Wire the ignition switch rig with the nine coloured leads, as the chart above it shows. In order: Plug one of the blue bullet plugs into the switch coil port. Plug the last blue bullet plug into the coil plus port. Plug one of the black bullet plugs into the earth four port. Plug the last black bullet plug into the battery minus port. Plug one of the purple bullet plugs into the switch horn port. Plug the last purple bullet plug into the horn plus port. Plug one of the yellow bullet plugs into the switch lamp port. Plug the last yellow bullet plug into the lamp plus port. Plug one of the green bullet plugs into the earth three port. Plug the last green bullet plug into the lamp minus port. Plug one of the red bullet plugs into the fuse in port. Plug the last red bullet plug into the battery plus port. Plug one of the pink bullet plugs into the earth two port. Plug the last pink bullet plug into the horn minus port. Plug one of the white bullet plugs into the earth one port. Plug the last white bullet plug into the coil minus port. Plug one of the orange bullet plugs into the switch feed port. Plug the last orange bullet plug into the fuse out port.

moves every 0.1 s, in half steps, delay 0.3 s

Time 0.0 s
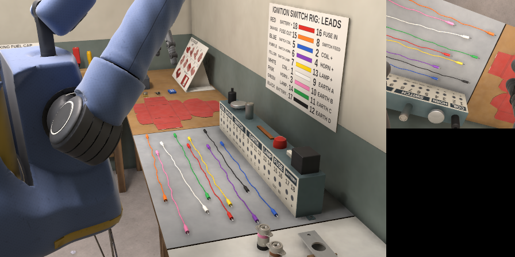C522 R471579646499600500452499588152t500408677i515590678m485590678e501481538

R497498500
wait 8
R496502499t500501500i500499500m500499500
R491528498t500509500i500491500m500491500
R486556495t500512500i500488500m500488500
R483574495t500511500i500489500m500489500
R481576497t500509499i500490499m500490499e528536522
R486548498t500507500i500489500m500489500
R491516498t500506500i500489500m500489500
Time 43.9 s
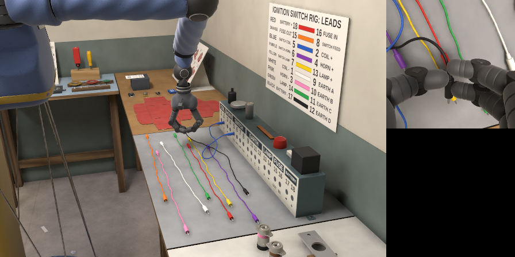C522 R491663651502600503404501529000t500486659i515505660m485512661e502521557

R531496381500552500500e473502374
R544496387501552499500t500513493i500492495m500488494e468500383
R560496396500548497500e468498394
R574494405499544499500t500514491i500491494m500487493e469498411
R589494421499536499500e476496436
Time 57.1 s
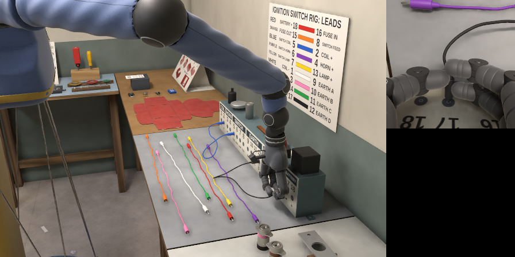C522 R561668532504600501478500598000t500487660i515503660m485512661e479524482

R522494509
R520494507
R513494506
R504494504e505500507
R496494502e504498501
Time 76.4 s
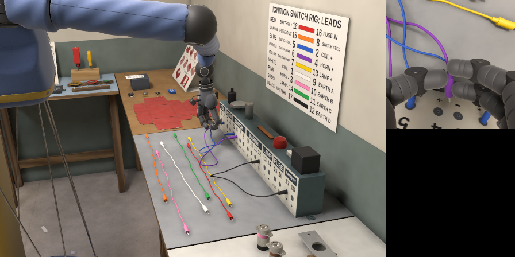C522 R518663662508600505459499591000t500486659i515505660m485512661e501539558

Ri500488493
Ri500489493
Rt500514491
hold
R499498501500500500500
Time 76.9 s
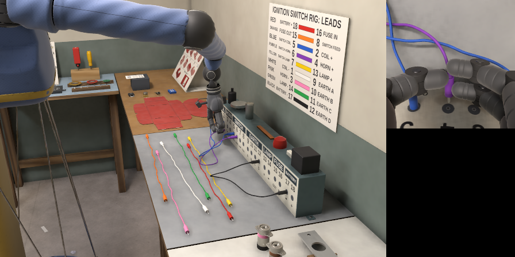C522 R526668666510600502479500598000t500486659i515504660m485512661e500544565

R504498504500502503500
R510498506499502507500
R512498505
R510498504
R510498504
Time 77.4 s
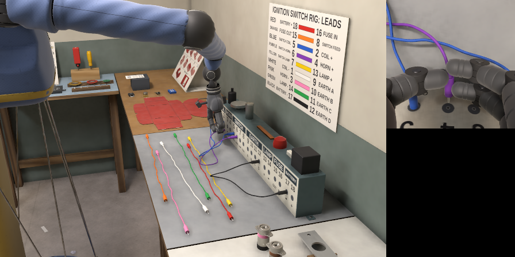C522 R526668666509600502479500598000t500486660i515504660m485512661e500544566

R510496504
R507496504
Rt500515490i500488493m500488493
Rt500517489i500487492m500486492
Rt500518488i500486491m500485492
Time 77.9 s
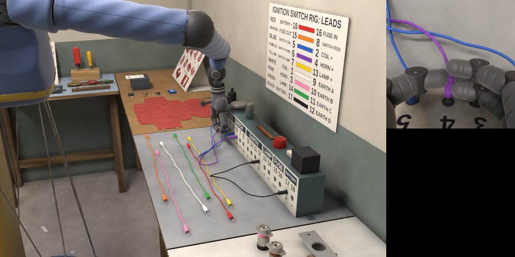C522 R530668667507600501480500598000t500486660i515504660m485512661e500544568

Rt500519487i500485490m500484491
R507496504
R516496506
R520496507
R526494507
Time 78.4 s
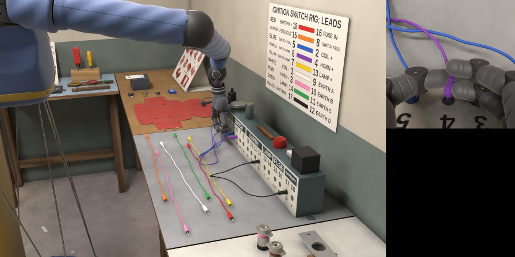C522 R530668667507600501480500598000t500486660i515504660m485512661e500544568

R524494506
hold
R513496503
R497498500
hold
